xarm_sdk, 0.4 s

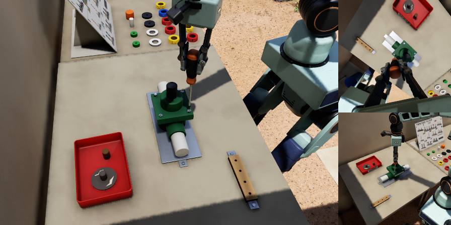R 440 14 270, 0 0 -100, 70 -71 0, 28. Base. Camera 726 516 717, -27 -62 -74, -92 40 1
arm.set_servo_cartesian([439.6, 13.8, 269.7, 179.9, 0.1, 44.8])
arm.set_gripper_position(175)
base.move(0.0, 0.0, 0.0)

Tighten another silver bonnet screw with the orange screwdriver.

arm.set_servo_cartesian([439.0, 15.3, 270.5, 180.4, 0.1, 96.3])
arm.set_gripper_position(0)
